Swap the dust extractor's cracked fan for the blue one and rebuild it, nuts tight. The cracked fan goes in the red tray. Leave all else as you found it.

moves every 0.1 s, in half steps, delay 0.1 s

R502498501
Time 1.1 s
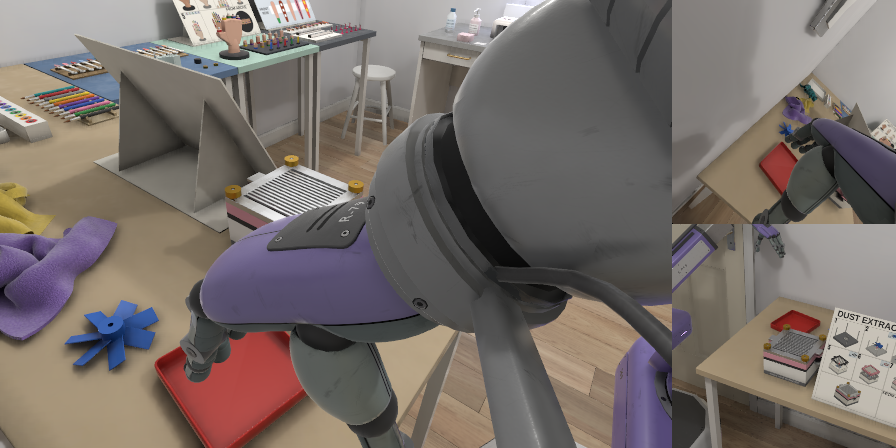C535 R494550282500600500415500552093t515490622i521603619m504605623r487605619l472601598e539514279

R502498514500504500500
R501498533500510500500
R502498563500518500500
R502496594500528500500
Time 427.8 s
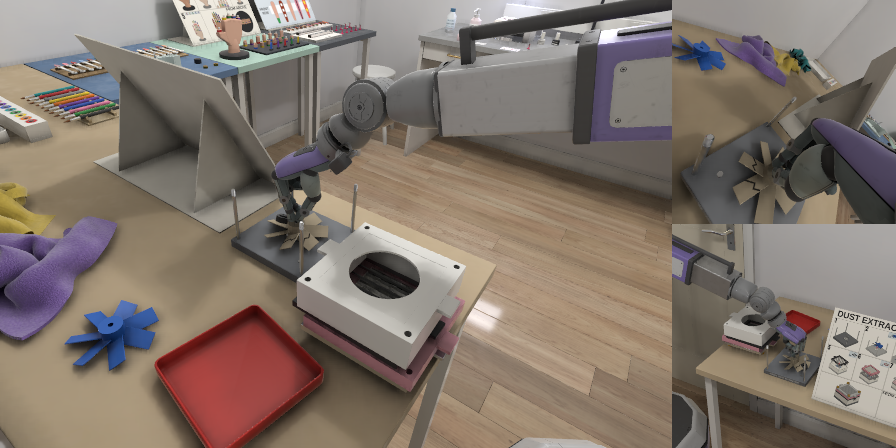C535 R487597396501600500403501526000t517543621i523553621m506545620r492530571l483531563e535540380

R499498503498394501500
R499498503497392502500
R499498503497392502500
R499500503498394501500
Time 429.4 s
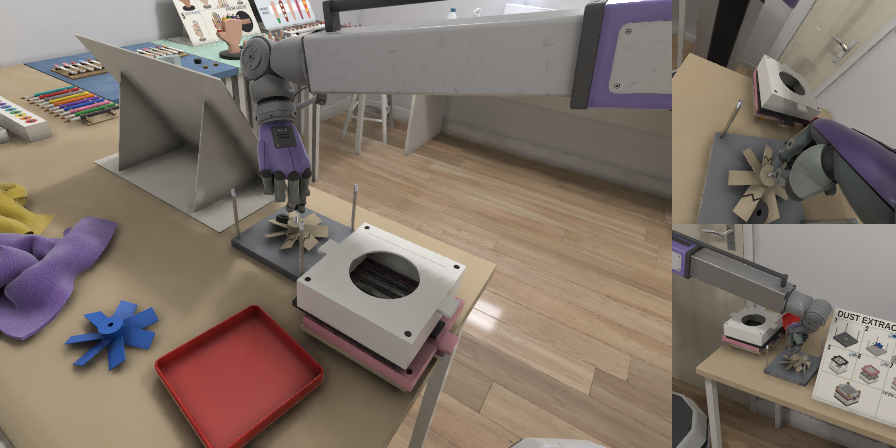C535 R487593396500600500531500405000t517544620i523553621m506546621r491530572l482531564e496538408

Rm500502501r500500496l501500498
Rr500500497l501500500
Rr500500499
Rt499499499i499500500m500503501r500501500l501500502
Rt498492500i501507501m501511502r500501503l500501505
Rt498482501i500514502m500517502r500501506l500501506
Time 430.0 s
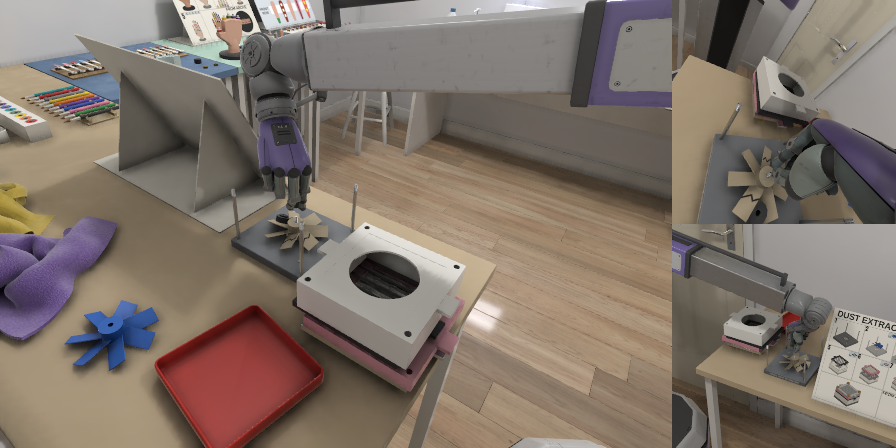C535 R487592396500600500531500405000t517543621i524554621m506547621r492529570l483531562e496537408

Rt498480502i500517502m500518501r499501507l500501504
Ri499514501m500517500l500500502
Rl500501502
Rl499501504
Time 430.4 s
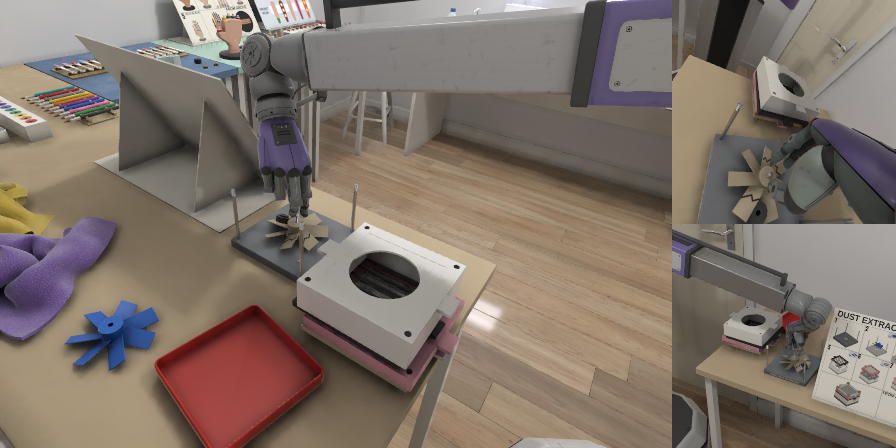C535 R487592396500600500531500405029t515525622i524570623m506567623r491531577l483531566e496537408

hold
hold
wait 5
R502504499
R502512499
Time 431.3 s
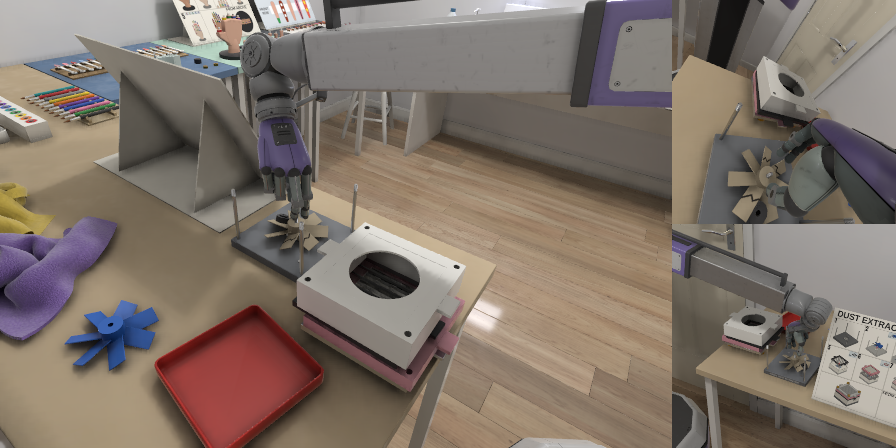C535 R487592396500600500531500405037t514522622i523574623m506574623r491531578l481532570e496537408

R503518501
R503520501
R503514501
R502508499
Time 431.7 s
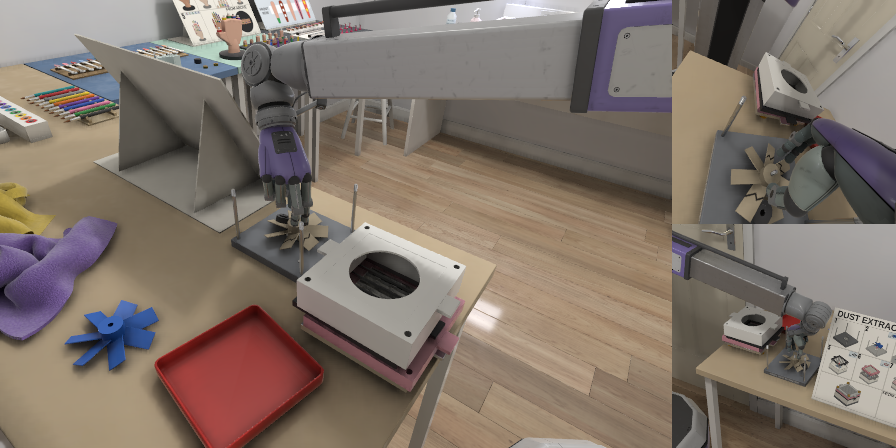C535 R487596396500600500531500405037t514522622i523574623m506574623r491531578l481532570e495541408

hold
hold
hold
R503496501500504500500t501503499i500497499m500497500
R503494501500514500500
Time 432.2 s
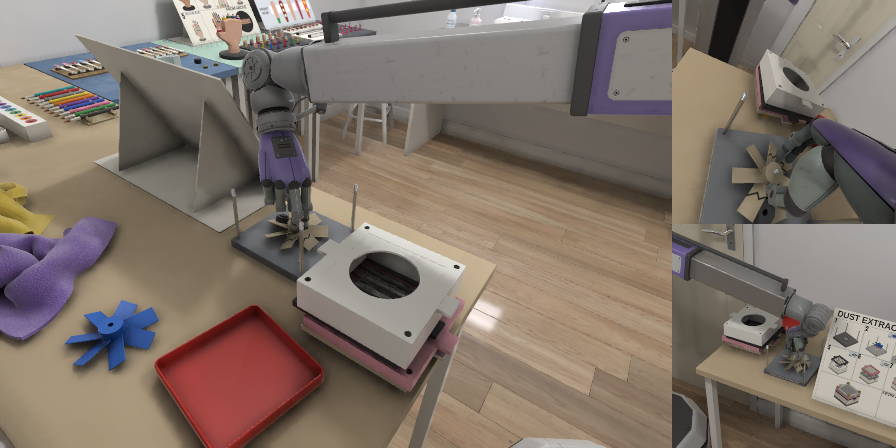C535 R487597396500600500531500405037t514522622i523574623m506574623r491531578l481532570e495542408

R503496501501548502500
R503498501501584502500t500501500
R504498500500602500500
R504498500498606501500
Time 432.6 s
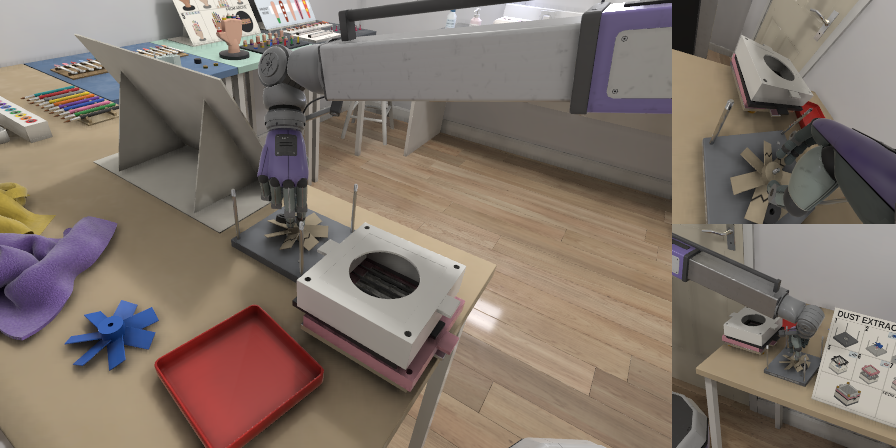C535 R487597396500600501498501400031t515525622i523571622m506571623r491531578l481532570e504541410

R502496499499608503500
R503496501501608502500
R503496501501606502500
R503498498501606502500
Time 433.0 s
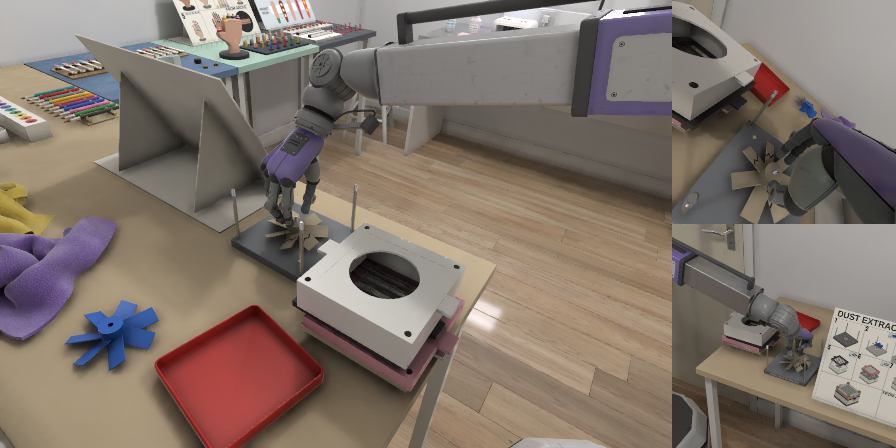C535 R487597397501600500428501430031t515525622i523571622m506571623r491531578l481532570e523541404

R503498498501606502500
R503498498504604502500l501500501
R502496499504600502500
R502496499504594502500
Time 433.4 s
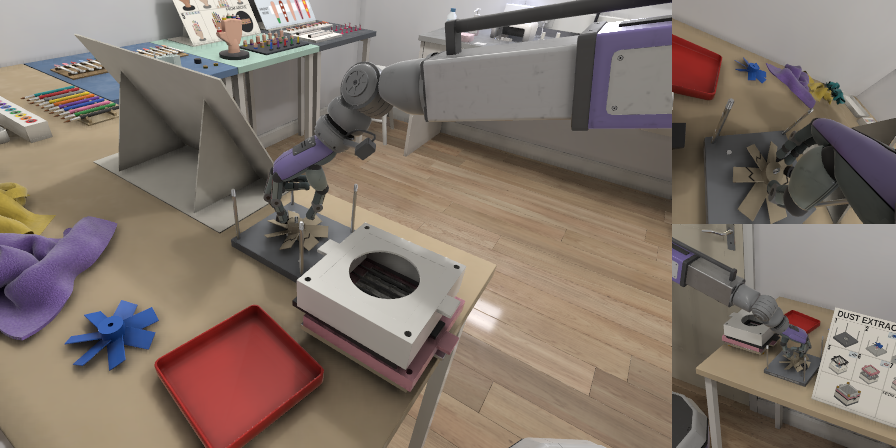C535 R487597396501600499400501500031t515525622i523571622m506571623r491531578l482532570e534540387

R502498499503592501500
R499498498503592501500
R499496498503594501500
R500496500503600501500
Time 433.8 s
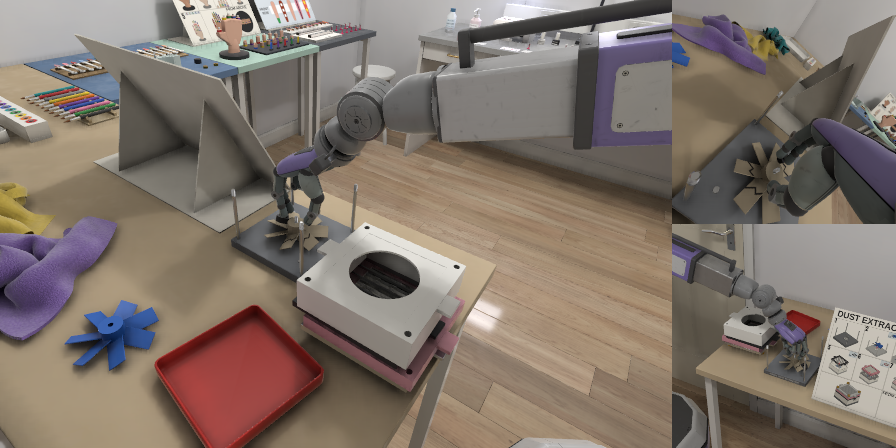C535 R487597396501600499423501564031t515525622i523571622m506571623r491531578l482532570e532540371

R501498502503606498500
R501498502503606498500
R500496500503606498500
R500496500502606499500
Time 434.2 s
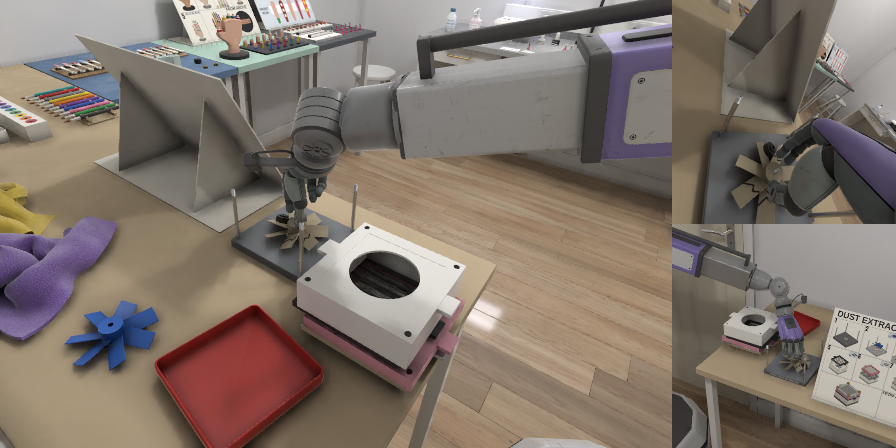C535 R487597396499600499497501600031t515525622i523571622m506571623r491531578l482532570e513540361

R500498500501606497500
R501500502501606497500
R501498502501606497500
R501498502499606498500
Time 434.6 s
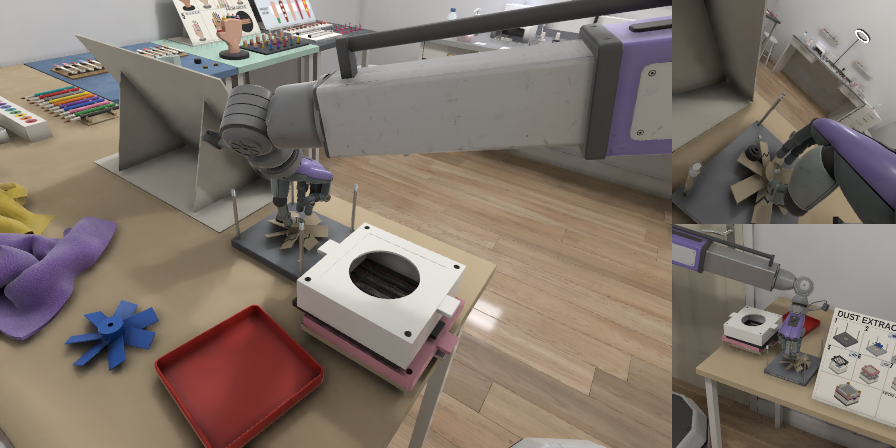C535 R487597396499600500560501580031t515525622i523571622m506571623r491531578l482532570e497541364

R500498500498588497500
R500498500498546497500
hold
hold
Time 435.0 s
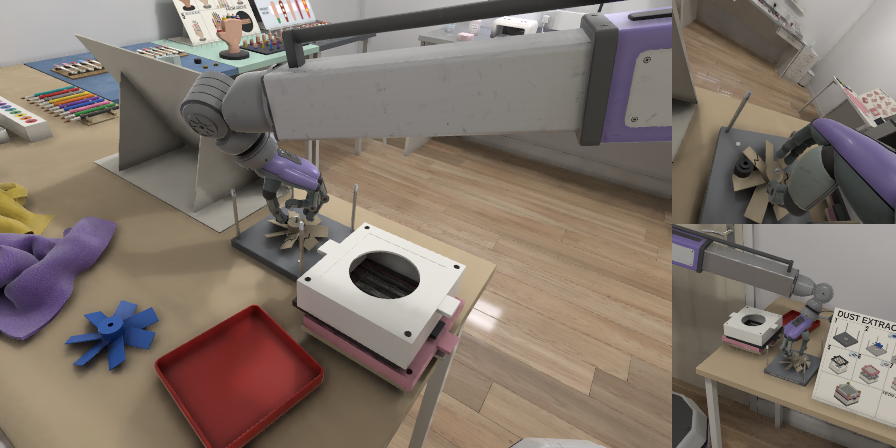C535 R487598396500600500594500533031t515525622i523571622m506571623r491531578l482532570e485542375

hold
R503498501t500502500m500497500
Rt500504500i500499500m500496500
Rt500504500m500496500
Rt500504500m500496500
